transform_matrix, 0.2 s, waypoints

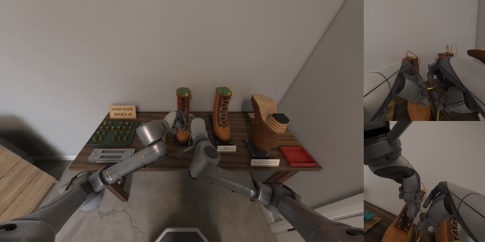R 584 -38 188, 74 17 -65, 67 -5 74, 6, tips 17 35 122, 19 66 123, 7 48 77, -11 43 71. L 591 -19 182, 28 -59 -76, -93 5 -37, 0, tips 18 -43 122, 20 -59 123, 7 -48 69, -11 -45 61. Base. Head 0 42. Camera 138 1 617, 74 0 -67, 0 -100 0
right matrix: -0.096 0.669 0.737 0.584 0.984 -0.049 0.173 -0.038 0.152 0.742 -0.653 0.188; gripper: 0.006; thumb: 0.017 0.035 0.122; index: 0.019 0.066 0.123; middle: 0.007 0.048 0.077; ring: -0.011 0.043 0.071
left matrix: -0.254 -0.927 0.276 0.591 -0.806 0.046 -0.590 -0.019 0.534 -0.372 -0.759 0.182; gripper: 0.000; thumb: 0.018 -0.043 0.122; index: 0.020 -0.059 0.123; middle: 0.007 -0.048 0.069; ring: -0.011 -0.045 0.061
base: 0.000 0.000 0.000
head: 0.000 0.732

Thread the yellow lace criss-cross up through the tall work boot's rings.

right matrix: -0.150 0.672 0.725 0.580 0.974 -0.024 0.224 -0.049 0.168 0.740 -0.651 0.192; index: 0.018 0.067 0.123; middle: 0.007 0.048 0.078
left matrix: -0.254 -0.927 0.276 0.591 -0.807 0.046 -0.589 -0.020 0.534 -0.372 -0.759 0.182; thumb: 0.018 -0.048 0.121; index: 0.020 -0.054 0.121; middle: 0.007 -0.048 0.070; ring: -0.011 -0.045 0.062
